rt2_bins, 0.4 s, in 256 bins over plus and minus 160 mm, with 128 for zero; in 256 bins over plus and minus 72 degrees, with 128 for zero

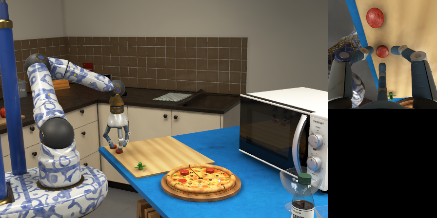R 360 258 42, 1 2 -100, 79 -62 -1, 43, tips 0 -30 146, 25 14 147, -25 14 146. Base. Camera -159 -1321 579, 41 88 -22, 90 -43 -2

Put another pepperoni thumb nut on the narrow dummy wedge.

0 128 127 117 128 128 128 177 128 128 128 128 128 128 128 128 128 128 128 128
